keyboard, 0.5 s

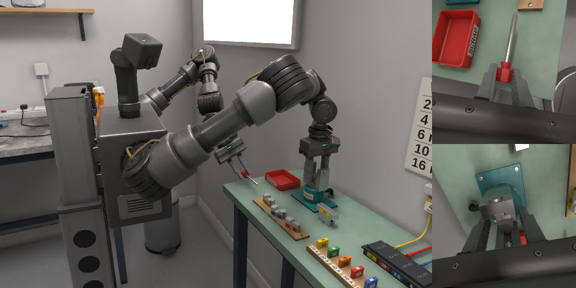R 306 420 903, 0 100 0, -92 0 -39, 45. L 97 476 1038, 52 76 -40, -85 39 -36, 22. Base. Camera 1363, 0 33 94, 100 1 0

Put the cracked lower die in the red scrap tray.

R> f3 s1 x40 L> x22
